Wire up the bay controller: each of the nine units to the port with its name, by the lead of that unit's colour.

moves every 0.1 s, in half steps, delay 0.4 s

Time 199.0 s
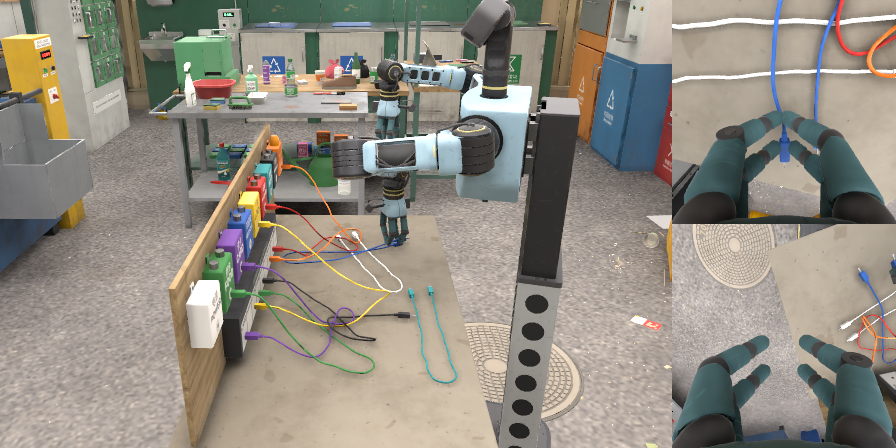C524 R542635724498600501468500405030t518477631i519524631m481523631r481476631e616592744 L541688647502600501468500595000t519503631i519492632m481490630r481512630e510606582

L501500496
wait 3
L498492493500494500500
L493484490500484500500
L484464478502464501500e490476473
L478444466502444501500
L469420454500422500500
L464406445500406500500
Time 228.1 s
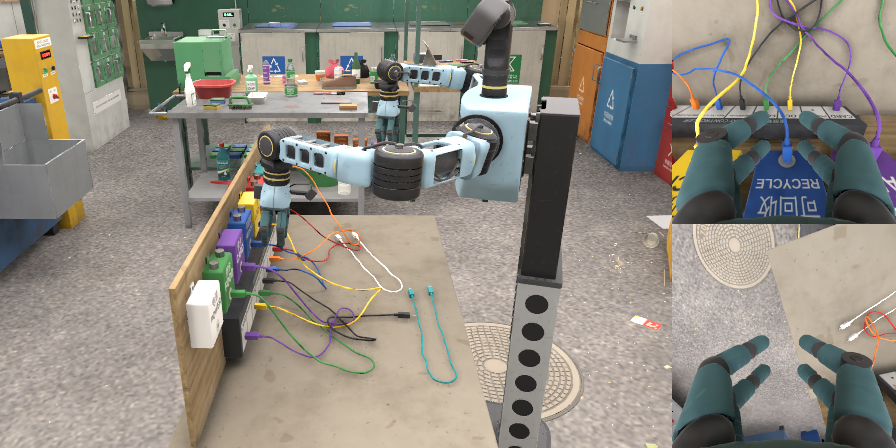C524 R542634724498600501468500405030t518477631i519524631m481523631r481476631e616592744 L467643561491600500495500400030t519523631i519477631m481477631r481523631e531590511

L588528636501536496500
L579534642501544496500
L573540645501548496500
L572542647501548496500
L571544646501548496500e432500627
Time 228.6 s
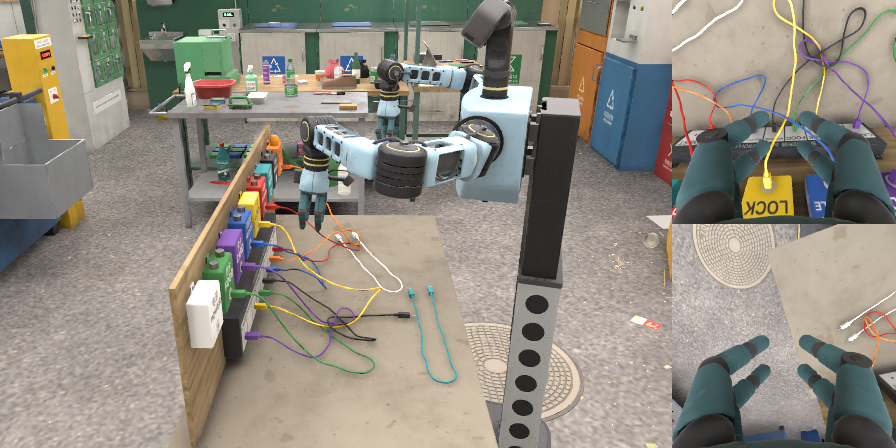C524 R542634724498600501468500405030t518477631i519524631m481523631r481476631e616592744 L489643583491600501485499401030t519523631i519477631m481477631r481523631e526588515

L571548646501548496500e442506637
L568552646502548497500e455512646
L568554646502550497500
L565554646501550498500
L563556645501550498500
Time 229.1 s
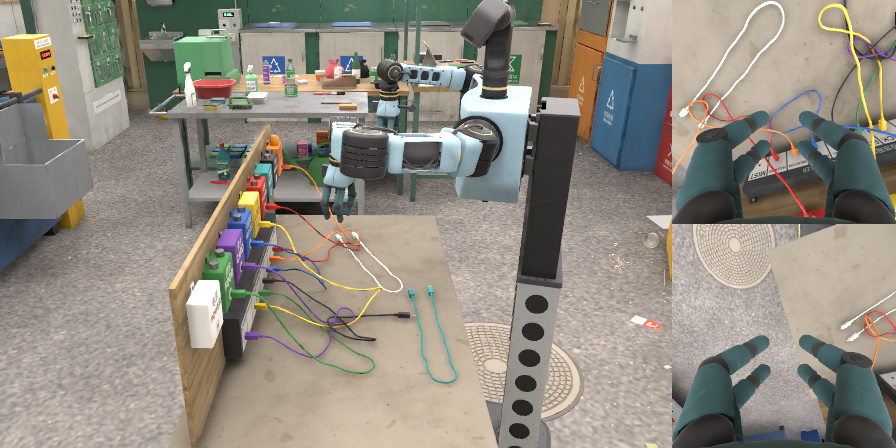C524 R542634724498600501468500405030t518477631i519524631m481523631r481476631e616592744 L503652614494600502452499412031t519523631i519477631m481477631r481523631e511587541

L553562642501548498500
L535568639501548498500
L514580631501546498500
L496590619501544498500
L485592596500536500500
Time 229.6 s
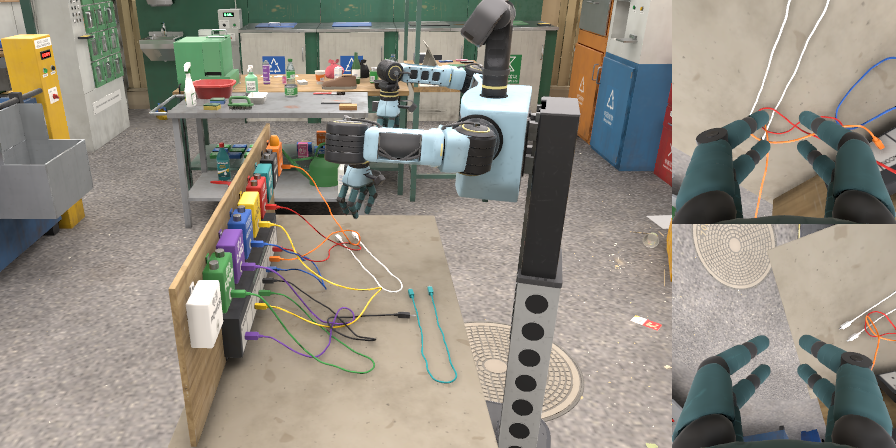C524 R542635724498600501468500405030t518477631i519524631m481523631r481476631e616592744 L517664646497600502424499435031t519523631i519477631m481477631r481523631e507593574

L484586568502526501500
L490568540503516502500
L494546518
L498524506
L500510500
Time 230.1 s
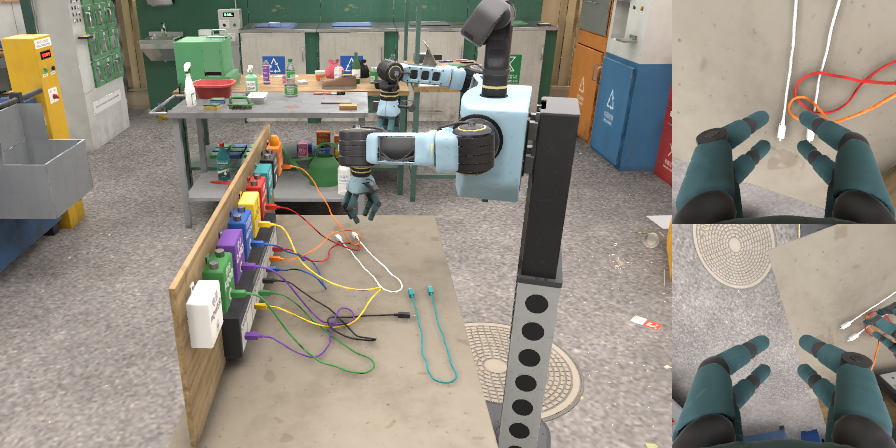C524 R542635724498600501468500405030t518477631i519524631m481523631r481476631e616592744 L517684673500600500407500463031t519523631i519477631m481477631r481523631e517606599

hold
L501500498
hold
hold
hold
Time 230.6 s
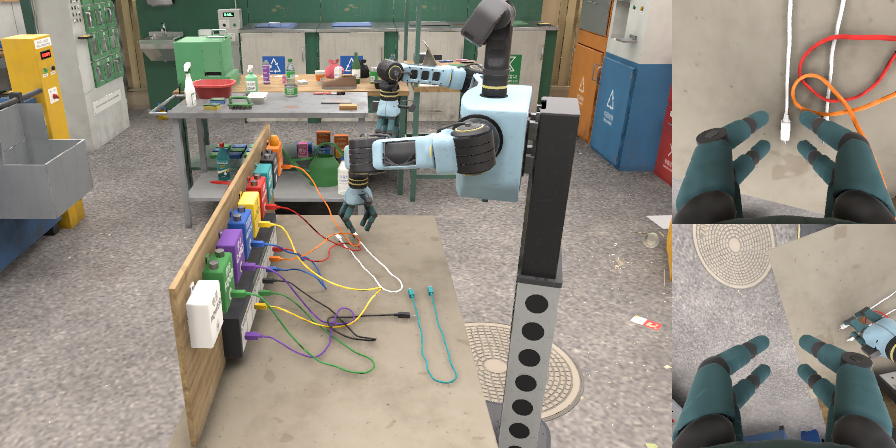C524 R542634724498600501468500405030t518477631i519524631m481523631r481476631e616592744 L516690676499600502406500466031t519523631i519477631m481477631r481523631e520610602

hold
L501498496
hold
L501498496
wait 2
L497504500500504500500
L494510505500506500500
L493518510500506500500
L496524512
L498530509
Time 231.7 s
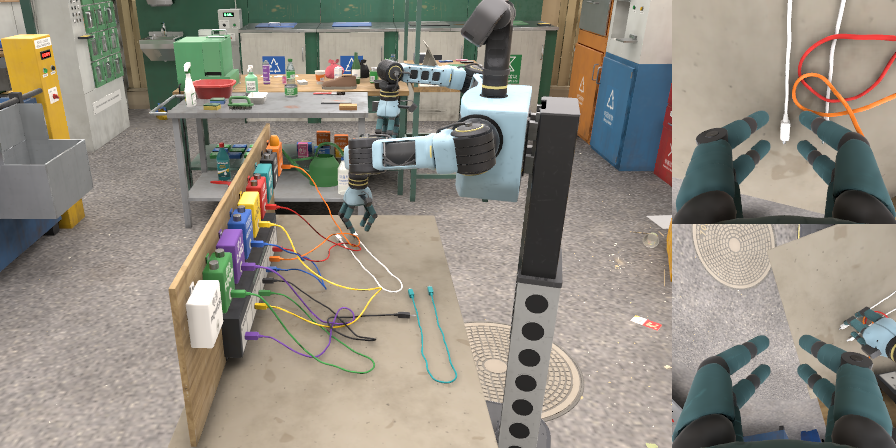C524 R542635724498600501468500405030t518477631i519524631m481523631r481476631e616592744 L516690676499600502406500466031t519523631i519477631m481477631r481523631e520610602

L500528503
L503522490
L506512482
L506504475
L508500473
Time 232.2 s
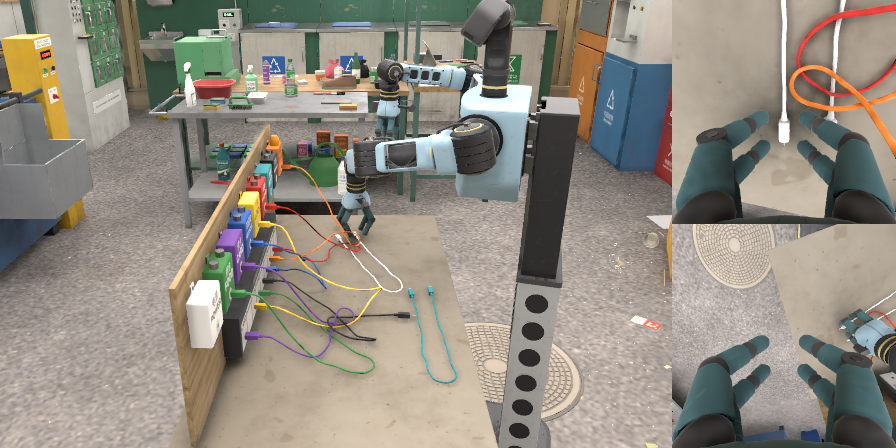C524 R542635724498600501468500405030t518477631i519524631m481523631r481476631e616592744 L515695678499600502405500469031t519523631i519477631m481477631r481523631e524614605

L507500480
hold
hold
hold
L502500494t500495500i500505500m500505500r500495500
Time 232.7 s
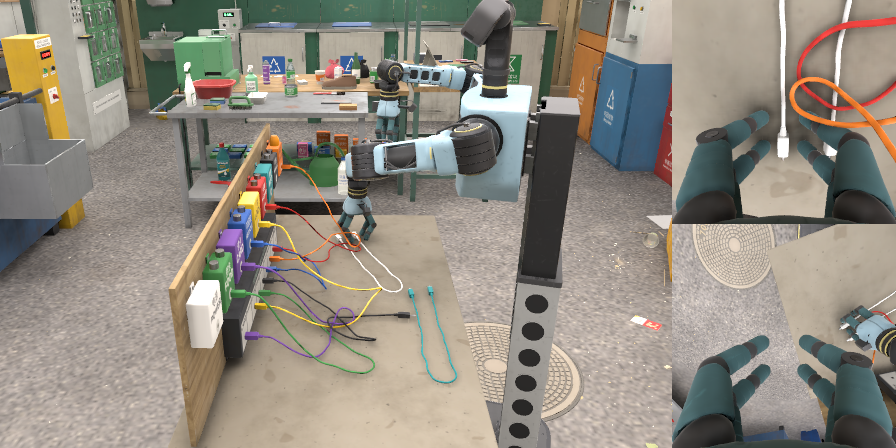C524 R542635724498600501468500405030t518477631i519524631m481523631r481476631e616592744 L516697674499600502405500469031t519523631i519477631m481477631r481523631e521614601

L504500491
Lt500495500i500505500m500505500r500495500
L502500494t500495500i500505500m500505500r500495500
Lt500495500i500505500m500505500r500495500
Lt500495500i500505500m500505500r500495500
Lt500495500i500505500m500505500r500495500
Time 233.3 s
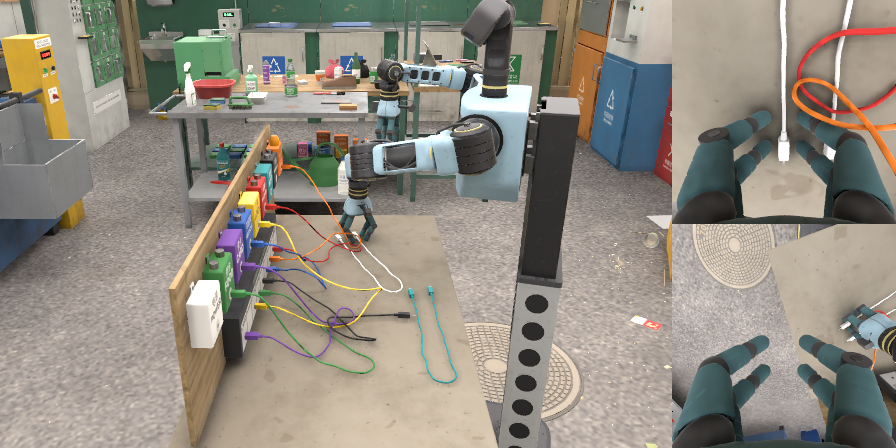C524 R542635724498600501468500405030t518477631i519524631m481523631r481476631e616592744 L516697673499600502405500469023t519519631i519480631m481480631r481519631e520614601

Lt500495500i500505500m500505500r500495500
Lt500495500i500505500m500501500r500499500
Lt500495500i500505500
Lt500495500i500505500
Lt500495500i500505500
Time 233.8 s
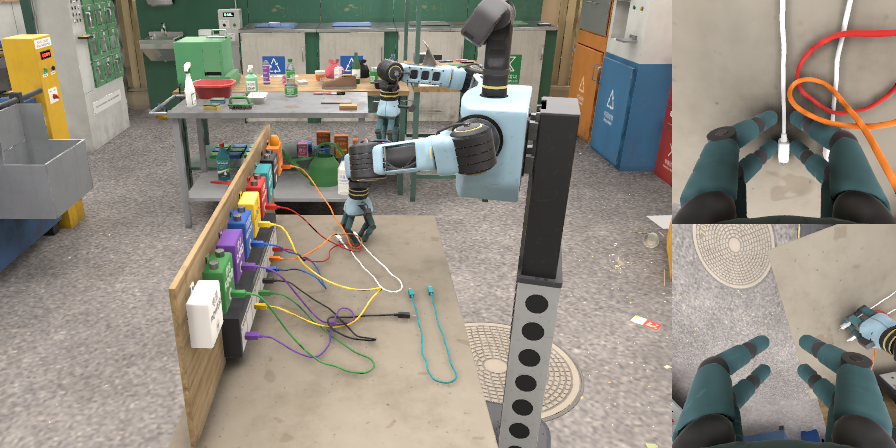C524 R542635724498600501468500405030t518477631i519524631m481523631r481476631e616592744 L516697673499600502405500469009t519512631i519487631m481486631r481513631e520614600

Lt500494500i500505500
Lt500493499i500506499m500500499r500500499
Li500508499
Lt500490495i500514494m500511496r500489496
Lt500475484i500535476m500533481r500467481
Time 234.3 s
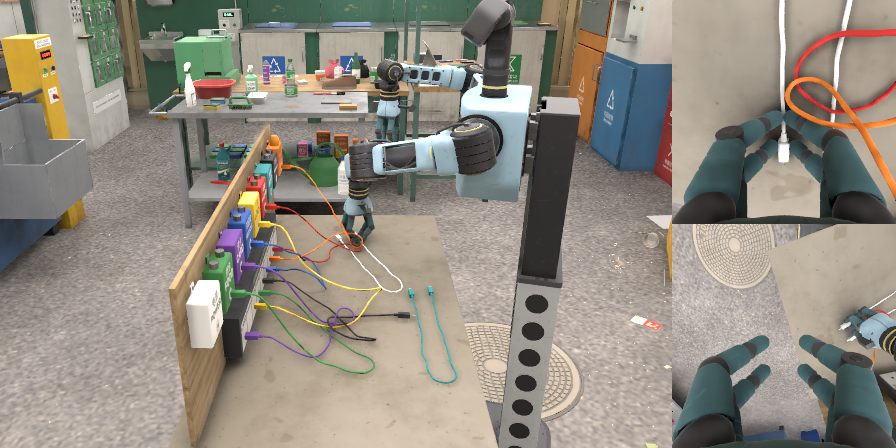C524 R542635724498600501468500405030t518477631i519524631m481523631r481476631e616592744 L516697673499600502405500469000t519507632i519492632m481486632r481514631e520613601

Lt500464471i500547453m500546461r500454461
L500496497t500461466i500550444m500548452r500452452
L500488497t500464468
L500474497i500548445m500547453r500453453
L502462497
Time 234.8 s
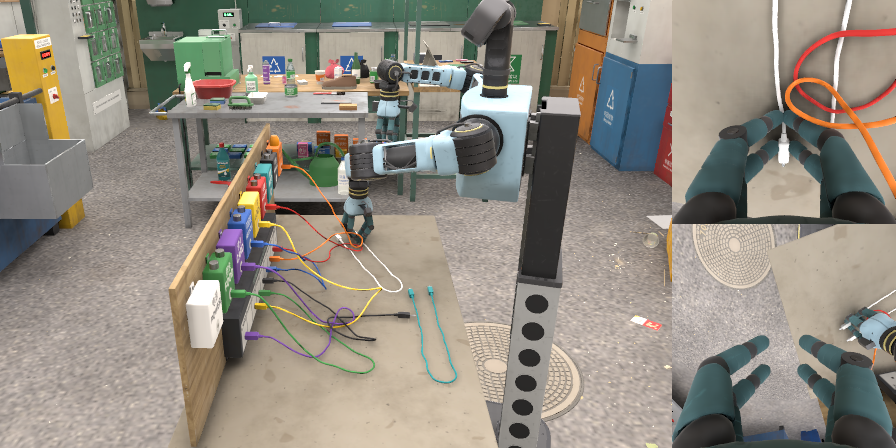C524 R542635724498600501468500405030t518477631i519524631m481523631r481476631e616592744 L516697673499600502405500469000t519503631i519493632m481489630r481511630e520614601

L502456497
L502460497
L500470497
L500482497
L501490498
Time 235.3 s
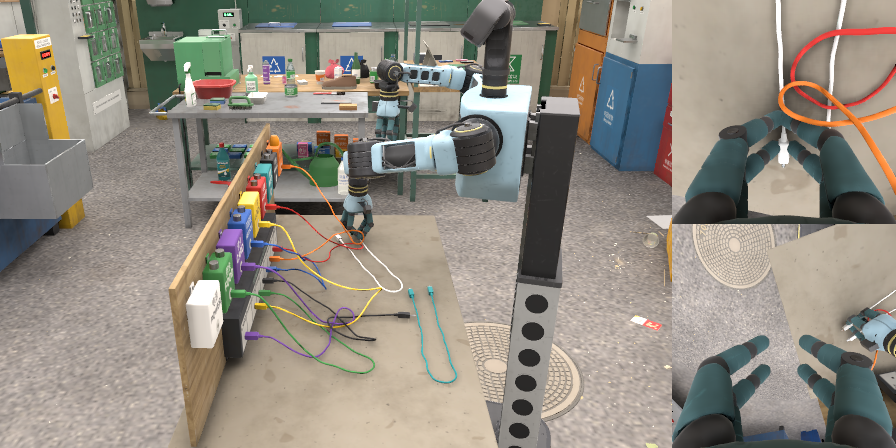C524 R542635724498600501468500405030t518477631i519524631m481523631r481476631e616592744 L516692673499600502405500469000t519502630i519493632m481489630r481511630e519611599

hold
hold
hold
L512498497
L526496495
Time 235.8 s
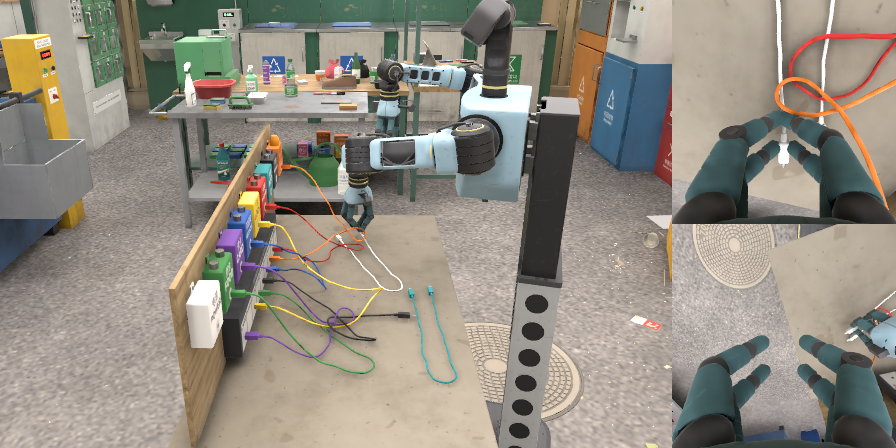C524 R542635724498600501468500405030t518477631i519524631m481523631r481476631e616592744 L516688673499600502405500469000t519502630i519493632m481489630r481511630e518608599

L556490492
L581484486
L588474469500496500500
L577464448500492497500
L538448419500486497500
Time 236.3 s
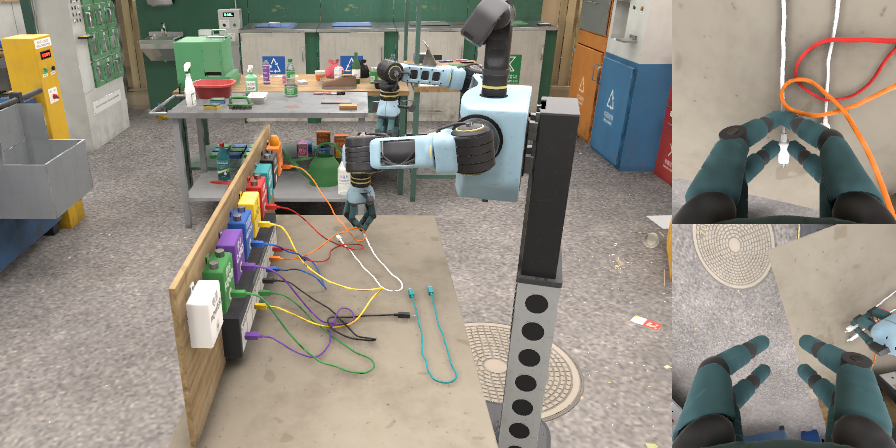C524 R542635724498600501468500405030t518477631i519524631m481523631r481476631e616592744 L520687673499600502405500469000t519502630i519493632m481489630r481511630e518608599

L499436394500480497500e454448411
L466428375498476499500
L451424366498474499500
L445422364498474499500
L445422366498474499500
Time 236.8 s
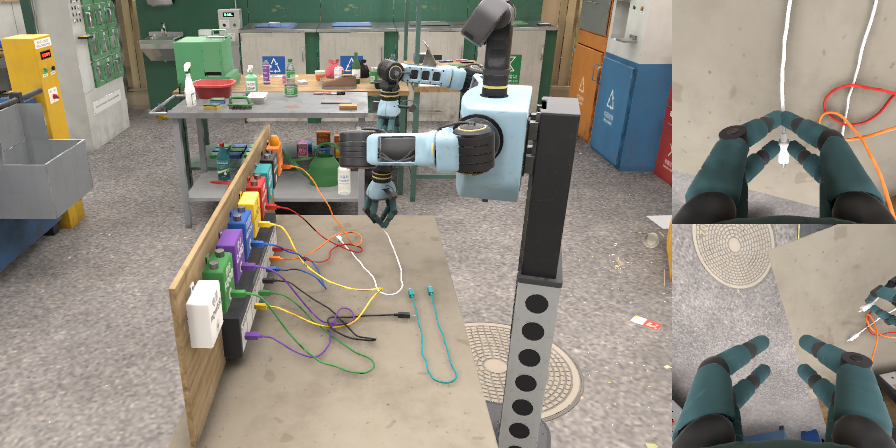C524 R542635724498600501468500405030t518477631i519524631m481523631r481476631e616592744 L533678661499600503407500462000t519502630i519493632m481489630r481511630e512601589

L450430380497476498500
L458442399497480498500
L471460428496486499500
L481476456497492500500
L491488478t500466470
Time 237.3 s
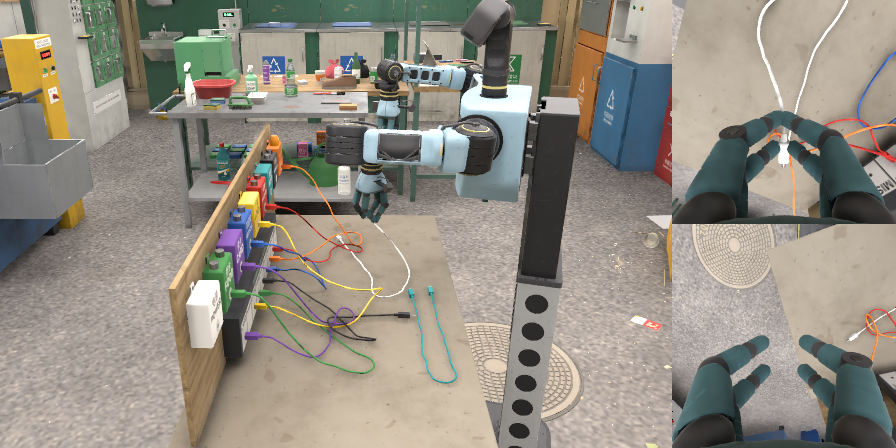C524 R542634724498600501468500405030t518477631i519524631m481523631r481476631e616592744 L522662633499600503416501446000t519502630i519493632m481489630r481511630e507590558

L497494490
hold
hold
hold
B501503505
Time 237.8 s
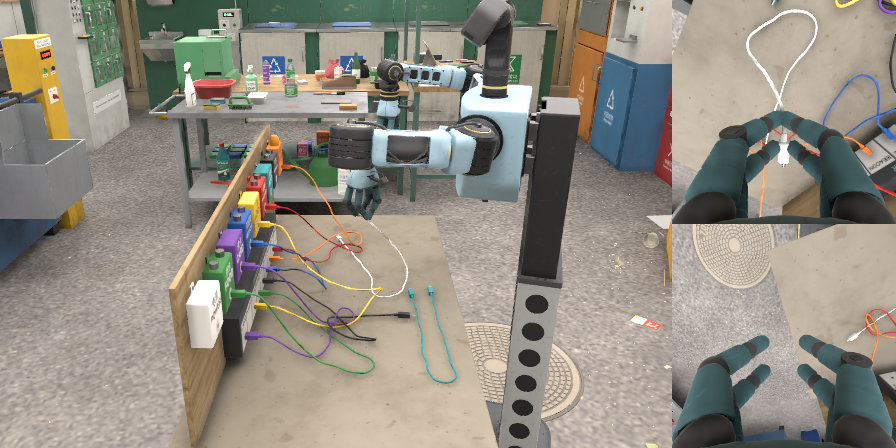C524 R542635724498600501468500405030t518477631i519524631m481523631r481476631e616592744 L517657624499600502420500440000t519502630i519493632m481489630r481511630e509588548

B503510518
B506519535
L496502489 B509528550
B511533559
B511534561
B509531556
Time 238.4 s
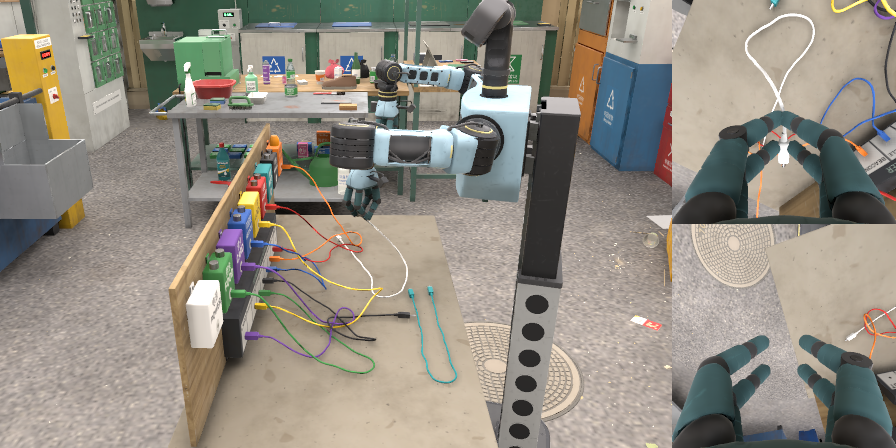C524 R537635720497600500471499404030t518477631i519523631m481523631r481476631e606592740 L516656619499600501422500437000t519502630i519493632m481489630r481511630e510588539

B507525545
B505515528
hold
hold
hold
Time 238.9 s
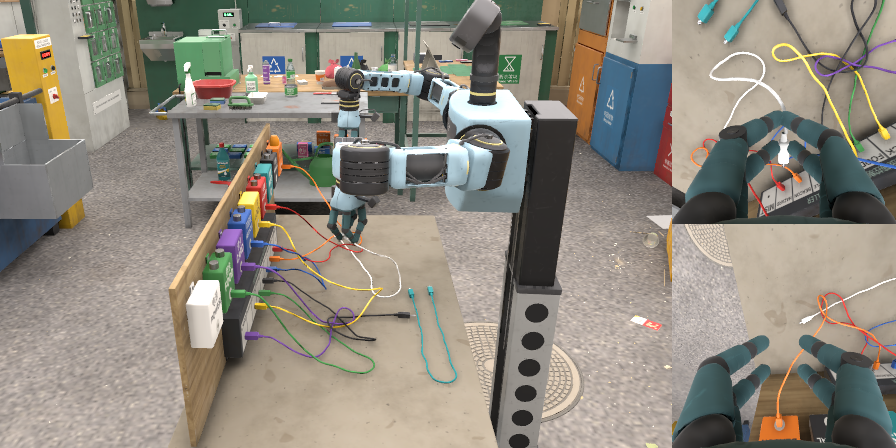C524 R505634685498600501492500400030t518477631i519524631m481523631r481476631e571592722 L506657581499600502437501422000t519502630i519493632m481489630r481511630e518588505

hold
hold
hold
hold
hold
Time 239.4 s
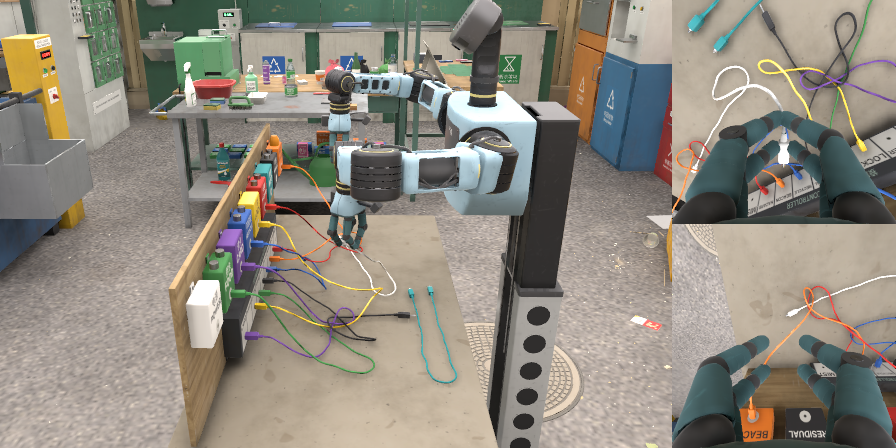C524 R503635682498600500495500400030t518477631i519523631m481523631r481476631e568592720 L507657578499600501439500421000t519502630i519493632m481489630r481511630e519588502

hold
hold
hold
hold
L498496489500498500500
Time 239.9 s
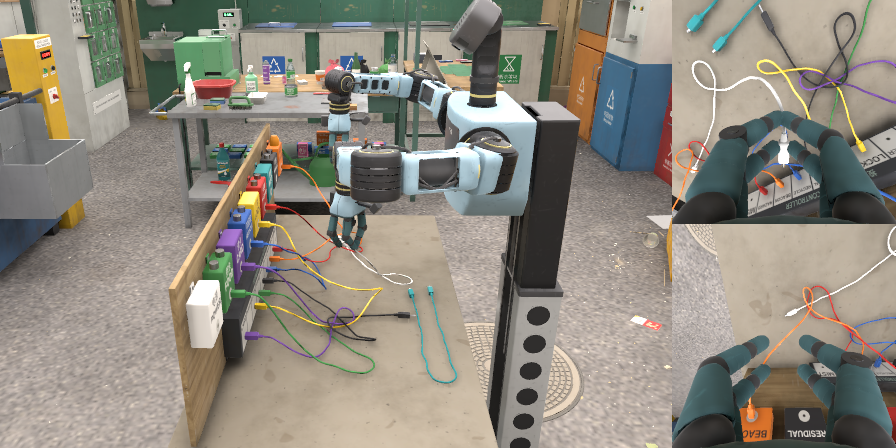C524 R502635681498600500495500400030t518477631i519523631m481523631r481476631e568592720 L506657577499600501439500420000t519502630i519493632m481489630r481511630e519588502

L495490476500496500500
L487478448500492500500
L477468418500486500500
L465456386500480500500
L458450366502476501500
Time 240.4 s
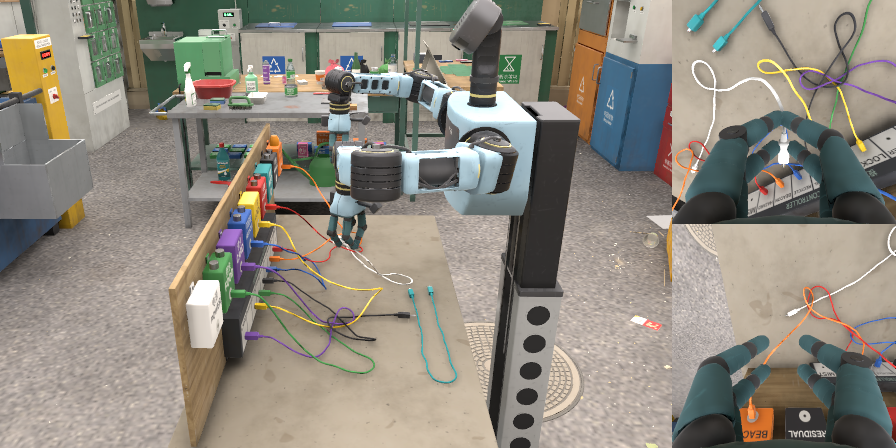C524 R502635681498600500495500400030t518477631i519523631m481523631r481476631e568592720 L506657577499600501440500420000t519502630i519493632m481489630r481511630e519588501

L456452352499476502500
L453458347499474502500
L452468344499474502500
L451476343499472502500
L450482340497474500500e565510464
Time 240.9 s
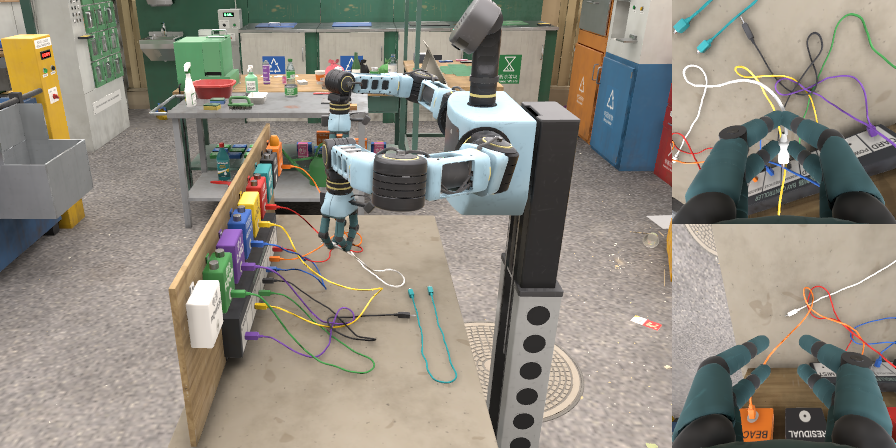C524 R502635681498600500495500400030t518477631i519523631m481523631r481476631e568592720 L499649556498600502450501413000t519502630i519493632m481489630r481511630e534587484

L449484339497474500500e552506474
L449488339497474500500e538502483
L447492340497472500500
L449500342497472500500
L447508345499474502500
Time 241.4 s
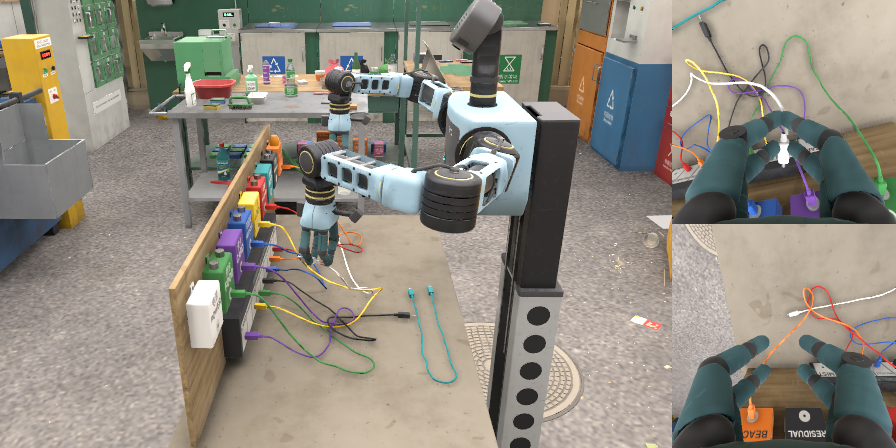C524 R502634681498600500495500400030t518477631i519523631m481523631r481476631e568592720 L489642522497600502468501405000t519502630i519493632m481489630r481511630e551590473

L444516358498476503500
L438522379496480502500
L436522415496484502500
L441520448
L454512475
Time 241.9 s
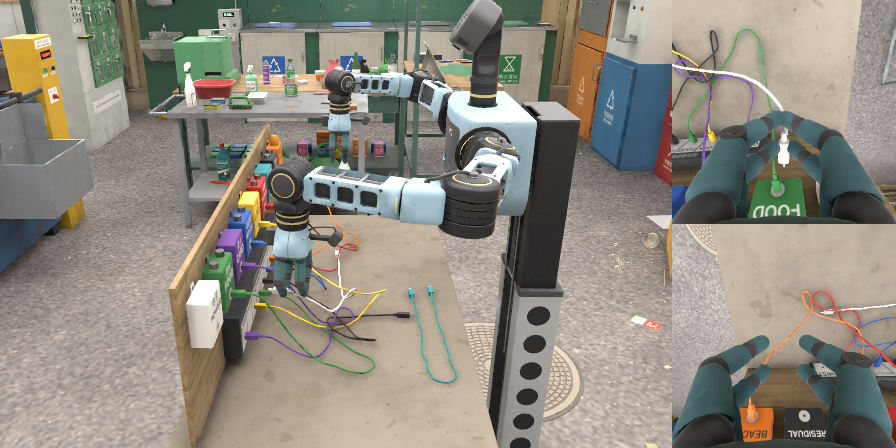C524 R502634681498600500495500400030t518477631i519523631m481523631r481476631e568592720 L477642488498600502487502401000t519502630i519493632m481489630r481511630e553591472

L470506493
L486502499
hold
hold
hold
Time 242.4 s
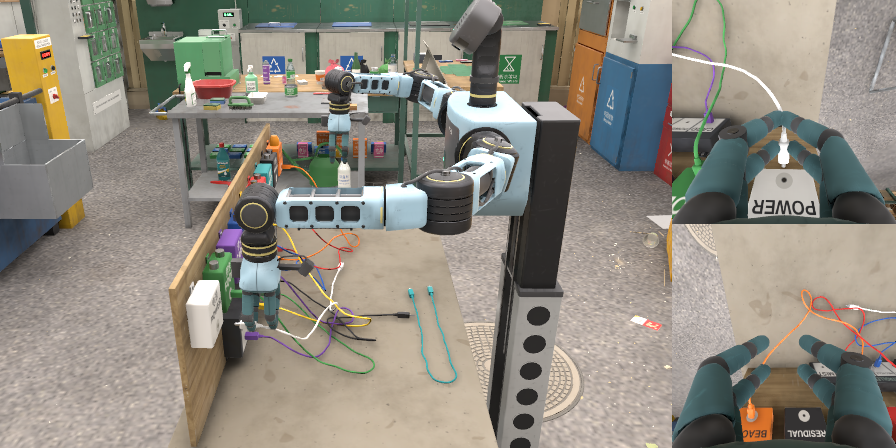C524 R502635681498600500495500400030t518477631i519523631m481523631r481476631e568592720 L465647473497600501496501400000t519502630i519493632m481489630r481511630e543591477

hold
hold
hold
L502498504
hold
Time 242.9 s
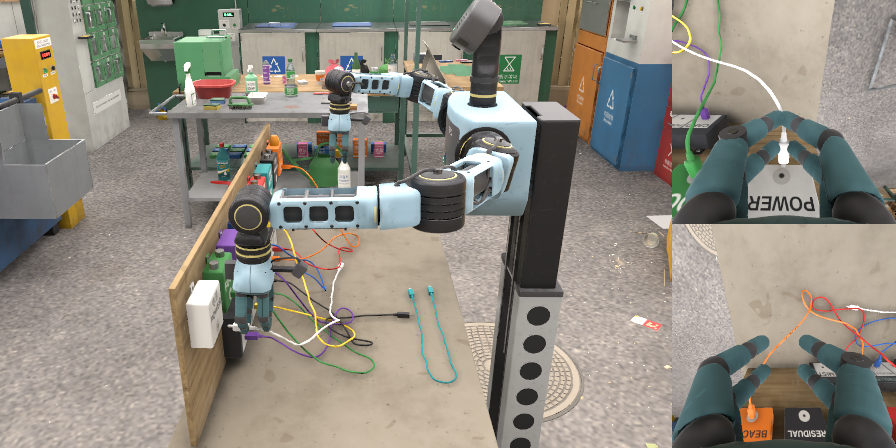C524 R502634681498600500495500400030t518477631i519523631m481523631r481476631e568592720 L464647473497600500496500400000t519502630i519493632m481489630r481511630e542591477

L502498504
hold
hold
hold
L492496501500500490500
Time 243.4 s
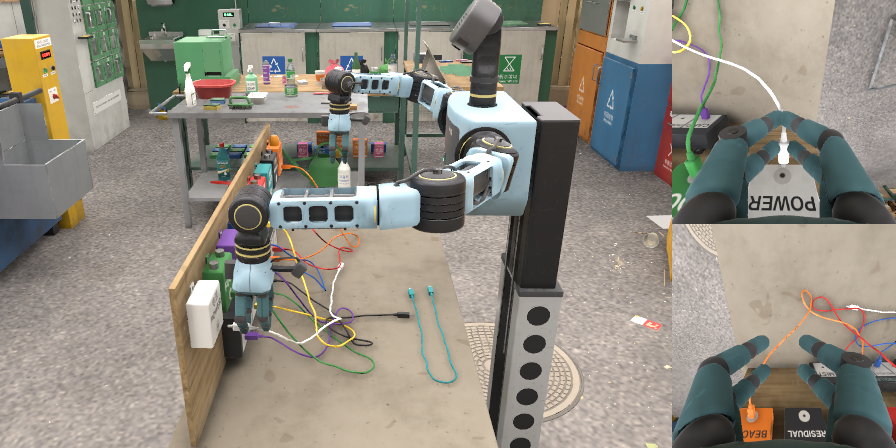C524 R502634681498600500495500400030t518477631i519523631m481523631r481476631e568592720 L464647474497600500496500400000t519502630i519493632m481489630r481511630e542591477

L480494503500500483500
L475494504499500484500
L478496506
L486498505
L492498501
L496498499
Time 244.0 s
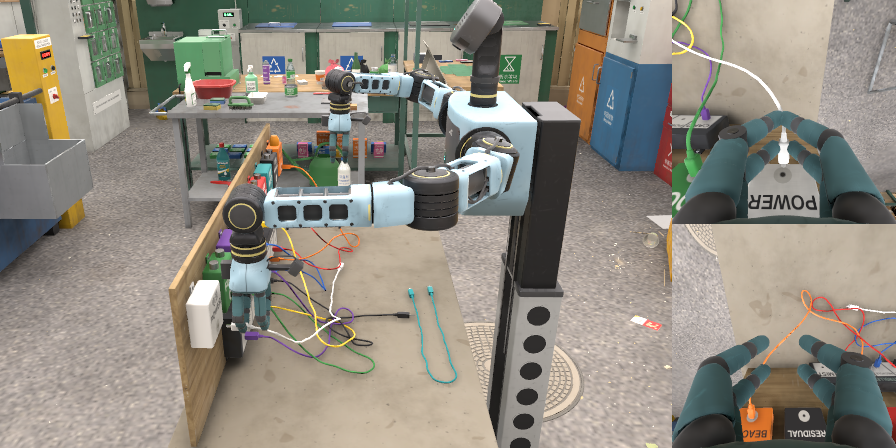C524 R502634680498600500495500400030t518477631i519523631m481523631r481476631e568592720 L462646474503600501496501400000t519502630i519493632m481489630r481511630e535590482

L493498500
L489500502
L486500502
L485500504
L486500502
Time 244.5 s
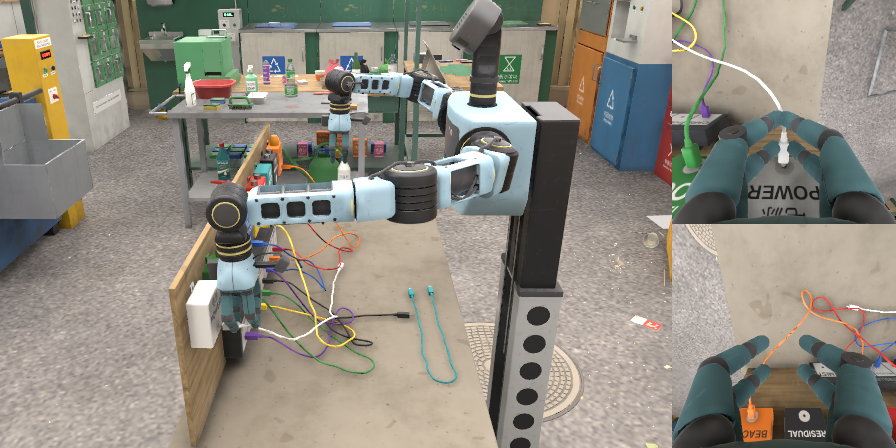C524 R503634681497600500495500400030t518477631i519523631m481523631r481476631e568592720 L459646474505600500496500400000t519502630i519493632m481489630r481511630e531590486

L483502502
L480504503
hold
hold
L493502502
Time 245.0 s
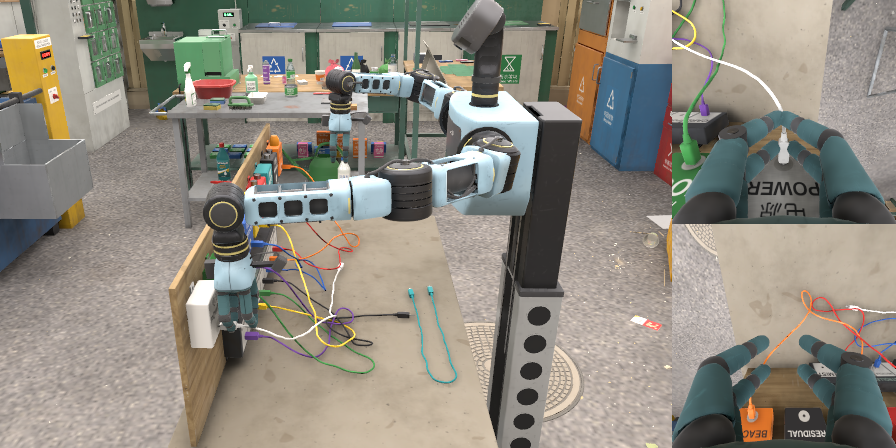C524 R503634681497600500495500400030t518477631i519523631m481523631r481476631e568592720 L457646474505600500496500400000t519502630i519493632m481489630r481511630e529591488

L496500502
L498500503
hold
Lm500547453
L496500502
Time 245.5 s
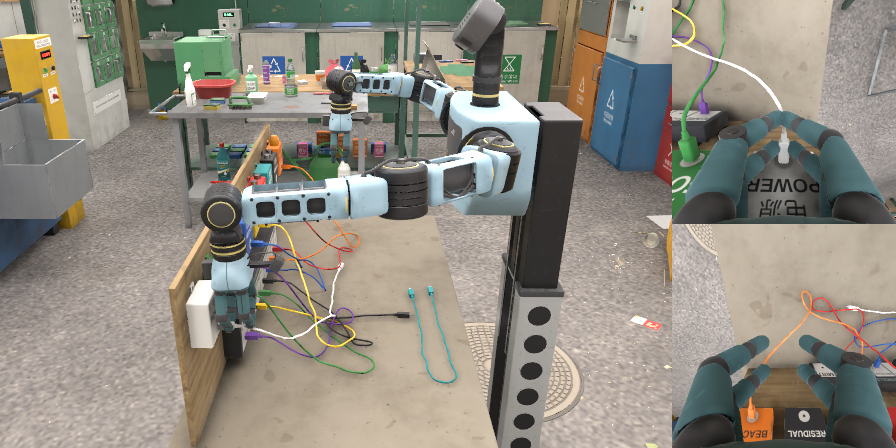C524 R503634681497600500495500400030t518477631i519523631m481523631r481476631e568592720 L456646474505600500496500400000t519502630i519493632m481489630r481511630e528591489

hold
hold
L500500503
L506500502
hold
hold
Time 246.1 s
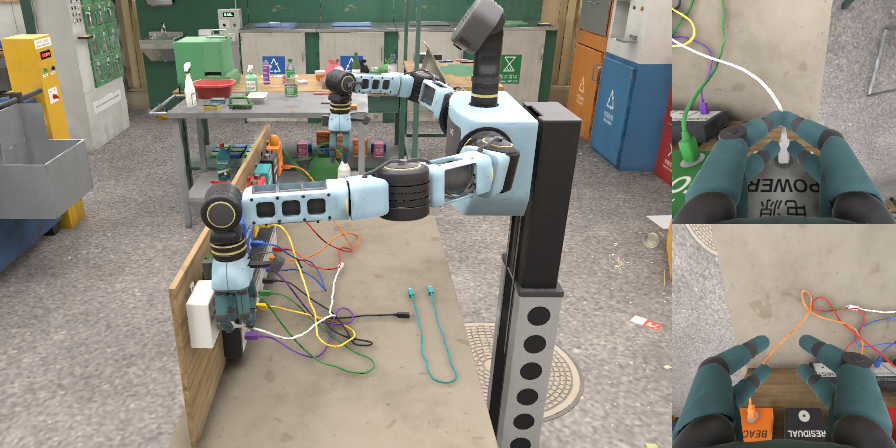C524 R503634681498600500495500400030t518477631i519523631m481523631r481476631e568592720 L456646474505600500496500400000t519502630i519493632m481489630r481511630e529591489

hold
hold
Lt500469474i500546452m500544459r500455459
Lt500487490i500528479m500528482r500472482
Lt500512500i500497496m500499498r500500498
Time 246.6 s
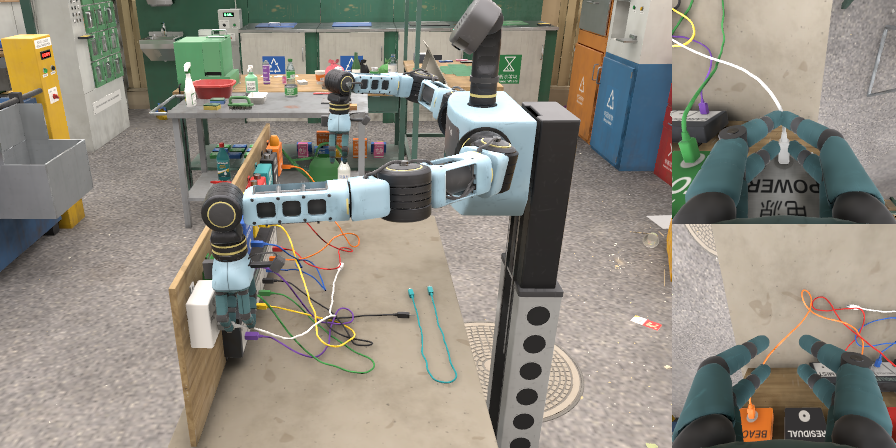C524 R502634681498600500495500400030t518477631i519523631m481523631r481476631e568592720 L457646474505600500496500400000t519502630i519493632m481489630r481511630e530590487

Lt500521501i500483499m500488501r500512501
Li500483501m500486501r500513501
Lm500488501r500513501
Lm500495501r500505501
Lm500499500r500501500
Lm500501500r500498500
